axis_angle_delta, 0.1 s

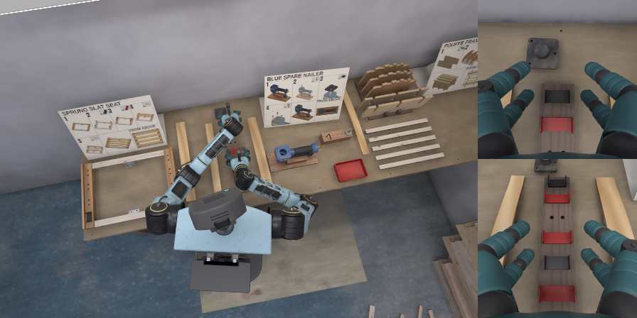R 434 -23 106, 77 20 -60, 25 -97 0, 58, tips 19 -37 131, 19 37 131, -19 37 131, -19 -37 131. L 633 29 106, 62 16 -77, 25 -97 0, 58, tips 19 37 131, 19 -37 131, -19 -37 131, -19 37 131. Base. Camera -32 -48 1400, 32 1 -95, 5 -100 1

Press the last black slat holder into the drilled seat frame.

right position: 0.0 0.0 -0.8; rotation: -0.50 -0.86 0.00 0.1; gripper: 5.8; middle: 0.0 0.0 0.0; ring: 0.0 0.0 0.0
left position: 0.0 -0.1 -0.9; rotation: -0.64 -0.77 0.05 0.1; gripper: 5.8; index: 0.0 0.0 0.0; middle: 0.0 0.0 0.0; ring: 0.0 0.0 0.0
